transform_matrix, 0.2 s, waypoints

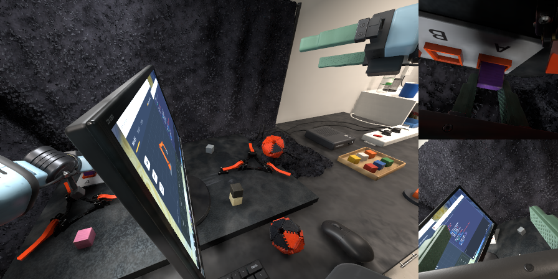R 429 -408 1183, 96 21 -17, 16 -95 -26, 110. L 850 99 823, 78 -13 -62, 18 98 2, 29. Base. Head -31 29. Camera 236 -46 1188, 75 -45 -48, -51 -86 0
right matrix: 0.219 0.159 0.963 0.429 -0.225 -0.952 0.209 -0.408 0.949 -0.262 -0.173 1.183; gripper: 0.110
left matrix: -0.605 0.179 0.776 0.850 0.125 0.984 -0.130 0.099 -0.786 0.018 -0.618 0.823; gripper: 0.029
base: 0.000 0.000 0.000
head: -0.536 0.506

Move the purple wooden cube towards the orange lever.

left matrix: -0.605 0.180 0.776 0.850 0.125 0.984 -0.130 0.099 -0.786 0.018 -0.617 0.818; gripper: 0.021
